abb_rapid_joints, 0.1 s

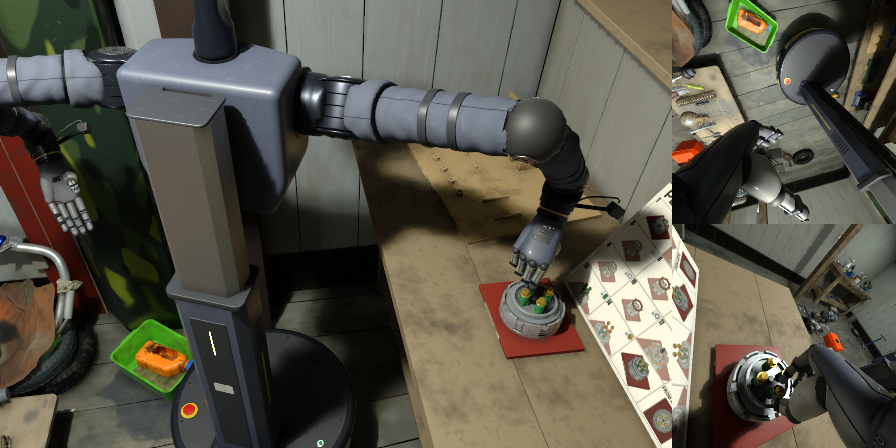R joints 53 116 -100 99 -81 82 -5, 61 -621 894, 1 0 -100, -95 31 -1, 9, tips 15 30 124, 15 64 125, 7 43 74, -10 40 66, -22 39 60. L joints 75 122 -126 118 105 -81 37, 11 376 912, -63 -77 -9, -1 -11 99, 96, tips 15 12 123, 21 -106 124, 4 -106 125, -13 -107 122, -28 -104 102. Torso joints 731. Base. Camera -802 -437 1798, 70 19 -69, 25 -97 -1
T_ROB_R: MoveAbsJ [53.4,116.0,-100.3,98.8,-80.7,81.8,-4.6], vmax, fine, tool0;
T_ROB_R: g_MoveTo 8.9;
T_ROB_R: Set_thumb [14.9,29.6,124.3];
T_ROB_R: Set_index [15.4,63.7,125.2];
T_ROB_R: Set_middle [6.5,43.4,73.8];
T_ROB_R: Set_ring [-10.2,40.4,65.6];
T_ROB_R: Set_little [-21.7,39.3,59.6];
T_ROB_L: MoveAbsJ [75.3,122.5,-126.1,118.3,105.5,-81.5,37.0], vmax, fine, tool0;
T_ROB_L: g_MoveTo 96.0;
T_ROB_L: Set_thumb [15.1,12.0,123.1];
T_ROB_L: Set_index [21.1,-105.7,124.2];
T_ROB_L: Set_middle [4.0,-106.2,125.3];
T_ROB_L: Set_ring [-12.5,-106.9,121.5];
T_ROB_L: Set_little [-28.1,-104.4,102.2];
Set_torso [731.5];
Set_base [0.0,0.0,0.0];

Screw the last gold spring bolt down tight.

T_ROB_R: MoveAbsJ [50.8,118.1,-99.5,108.2,-95.9,77.5,-13.5], vmax, fine, tool0;
T_ROB_R: g_MoveTo 9.3;
T_ROB_R: Set_thumb [15.4,30.0,124.4];
T_ROB_R: Set_index [15.5,64.2,125.1];
T_ROB_R: Set_middle [6.5,43.5,74.1];
T_ROB_R: Set_little [-21.4,39.4,59.4];
T_ROB_L: MoveAbsJ [75.4,122.4,-126.3,118.2,105.5,-81.4,37.0], vmax, fine, tool0;
Set_base [0.0,-0.1,0.0];
